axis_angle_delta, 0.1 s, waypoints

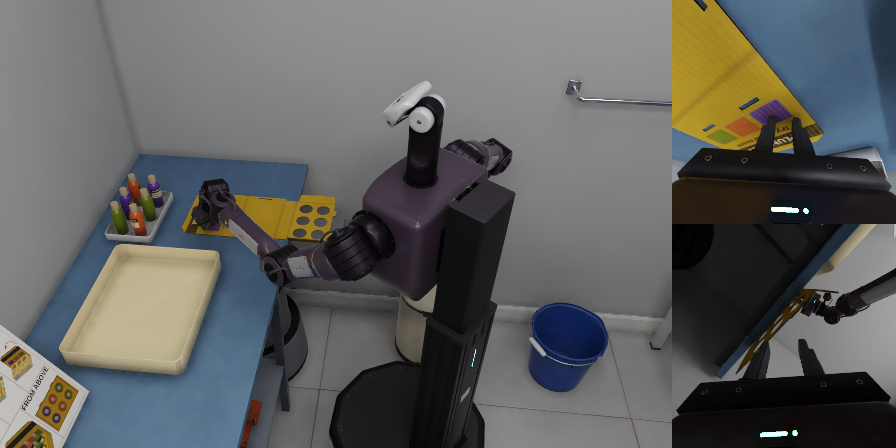R 404 -161 815, 83 55 1, -41 61 68, 40. L 739 140 818, 42 -5 -91, 12 99 0, 22. Base. Camera -544 962 2109, 50 -56 -66, -75 -66 -1

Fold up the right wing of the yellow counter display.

right position: 3.6 -4.6 -0.7; rotation: 0.84 0.55 0.00 22.3
left position: -0.1 0.1 -0.5; rotation: 0.76 -0.23 0.60 0.6
base: 0.0 0.0 0.0
